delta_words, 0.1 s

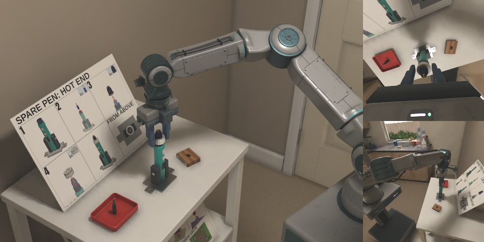R -62 988 1248, 0 100 0, 75 -1 66, 43. Camera 1151, 0 60 80, 100 0 0

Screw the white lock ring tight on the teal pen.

R right 0 close 40
